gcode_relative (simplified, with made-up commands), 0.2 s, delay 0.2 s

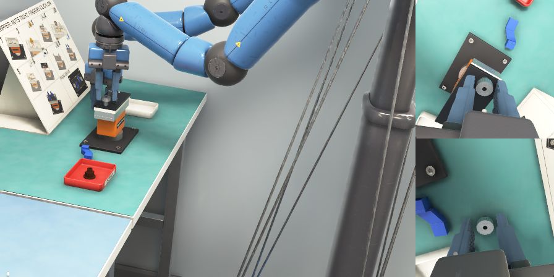R 635 -151 887, 0 0 -100, 99 -14 0, 32. L 559 54 1003, 0 0 -100, 93 36 0, 27. Base. Camera 120 1462 1541, 11 -91 -39, -98 -17 12

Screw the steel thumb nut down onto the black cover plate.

T2 G91 G1 X0.0 Y0.0 Z0.0 A0.0 B0.0 C0.2 S27.3
